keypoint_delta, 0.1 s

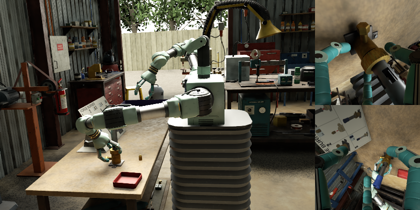R -125 327 1763, -54 84 -9, 50 23 -83, 81, tips 0 -49 147, 42 24 147, -42 24 147. L -270 585 1471, 43 82 39, -29 -28 92, 73, tips 0 45 147, 38 -22 146, -39 -23 146. Base. Camera 653, -1 22 97, 100 5 0

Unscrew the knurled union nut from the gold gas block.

R500500500497499504502502497t500500500i500500500m500500500 L500500499501503492497498509t500495500i496503500m504502500 B500500500
